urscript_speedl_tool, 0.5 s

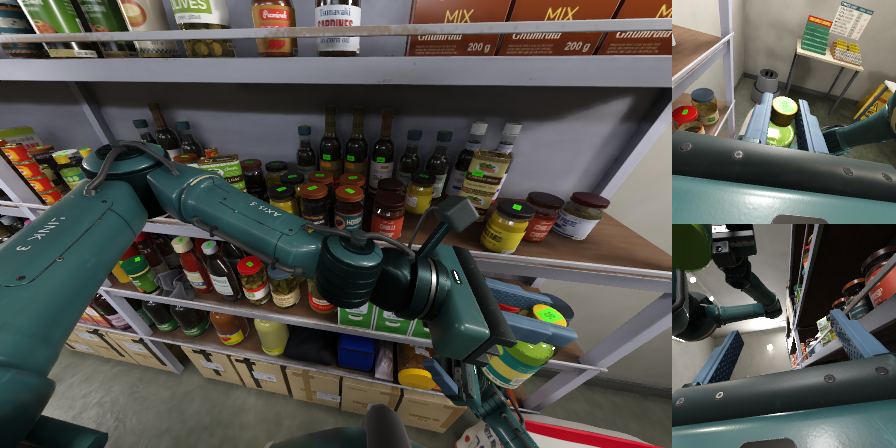R 172 392 215, -62 -75 23, 34 1 94, 100. L 215 212 134, 97 21 -14, -14 -1 -99, 27. Base. Head 10 35. Camera 1438, 0 57 82, 100 0 0

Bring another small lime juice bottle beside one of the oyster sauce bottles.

speedl(in_tool([0.000, 0.000, 0.000, 0.00, 0.00, 0.00]), a=5) # right
rq_move(23) # right
speedl(in_tool([0.000, 0.000, 0.000, 0.00, 0.00, 0.00]), a=5) # left
rq_move(255) # left
set_base([0.004, 0.179, 0.004])
set_head([0.00, 0.00])
